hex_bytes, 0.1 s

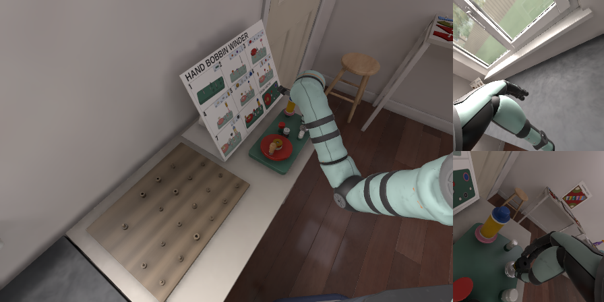R 288 534 545, 0 100 0, 80 0 60, 19, tips 13 23 105, 20 55 105, 5 55 105. L -112 294 -304, 0 100 0, 100 0 8, 81, tips 13 10 103, 18 -89 104, 3 -90 105. Base. Camera 612, 2 79 61, 100 -3 0

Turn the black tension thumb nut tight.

80780A7F47FD8015F6BC880C7EE8028008008007FF80E801800800800800800800000800800800800800800800800800800800800
